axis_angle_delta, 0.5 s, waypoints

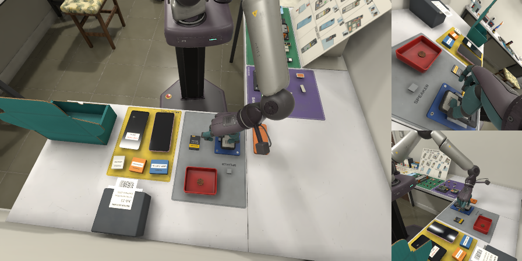R 580 69 35, 0 0 -100, -17 -98 0, 31, tips 16 15 107, 16 78 107, 7 43 74, -10 40 66, -21 39 59. Base. Camera 827 -23 609, -46 2 -89, 7 100 -1

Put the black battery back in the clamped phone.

position: -0.3 -1.8 1.3; rotation: -0.45 0.08 -0.89 0.3; gripper: 2.9; thumb: 0.0 0.1 0.0; index: 0.0 0.0 0.0; middle: 0.0 0.0 0.0; ring: 0.0 0.0 0.0; little: 0.0 0.0 0.0
base: 0.0 0.0 0.0
